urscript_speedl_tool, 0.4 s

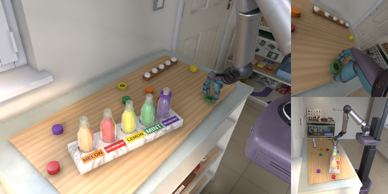R 341 613 851, 0 100 0, -26 0 97, 53, tips 15 13 124, 24 80 125, 6 81 125, -10 40 66, -21 39 60. Base. Camera 1491, 4 60 80, 100 -7 0

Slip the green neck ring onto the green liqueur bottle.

speedl(in_tool([0.000, 0.001, 0.017, 0.00, 0.00, 0.00]), a=5)
rq_move(151)
set_thumb([0.000, 0.012, 0.000])
set_index([0.000, -0.016, 0.000])
set_middle([0.000, -0.016, 0.000])
set_ring([0.000, 0.000, 0.000])
set_little([0.000, 0.000, 0.000])
set_base([0.000, 0.000, 0.000])
